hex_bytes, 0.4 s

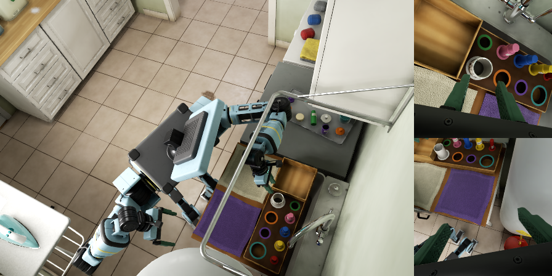R -344 1279 306, 58 82 0, 0 0 -100, 110. L 69 1412 510, 35 89 -30, -27 -21 -94, 43. Base. Camera 1596, -14 87 48, 99 16 0

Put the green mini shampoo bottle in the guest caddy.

80080080080080080000092A38776E7D66FA54F9B8800800800
